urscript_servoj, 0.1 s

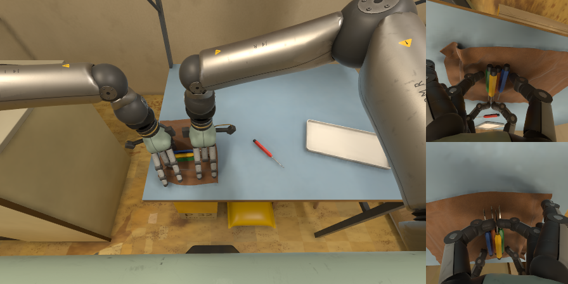R joints 102 4 -113 95 -67 13 -6, 465 26 22, -6 -1 -100, -99 -11 6, 0, tips 0 -11 129, 23 82 143, 0 6 130, -23 82 143. L joints 96 45 -107 118 -61 0 -11, 463 130 21, 3 -26 -96, 99 12 0, 45, tips 0 32 145, 23 -102 129, 0 -30 147, -23 -99 132. Torso joints 680. Base. Camera 127 1 576, 57 -1 -82, -1 -100 0
servoj([1.7862, 0.0674, -1.9794, 1.6583, -1.1668, 0.2346, -0.1030]) # right
rq_move(255) # right
set_thumb([0.000, -0.011, 0.129]) # right
set_index([0.023, 0.082, 0.143]) # right
set_middle([0.000, 0.006, 0.130]) # right
set_ring([-0.023, 0.082, 0.143]) # right
servoj([1.6673, 0.7845, -1.8757, 2.0542, -1.0669, -0.0009, -0.2000]) # left
rq_move(165) # left
set_thumb([0.000, 0.032, 0.145]) # left
set_index([0.023, -0.102, 0.129]) # left
set_middle([0.000, -0.030, 0.147]) # left
set_ring([-0.023, -0.099, 0.132]) # left
set_torso([0.680])
set_base([0.000, 0.000, 0.0000])

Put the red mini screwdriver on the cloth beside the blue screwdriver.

rq_move(232) # right
set_thumb([0.000, -0.017, 0.129]) # right
set_index([0.023, 0.095, 0.135]) # right
set_middle([0.000, 0.014, 0.130]) # right
set_ring([-0.023, 0.094, 0.136]) # right
rq_move(163) # left
set_ring([-0.023, -0.103, 0.129]) # left
set_base([0.000, 0.000, 0.0003])
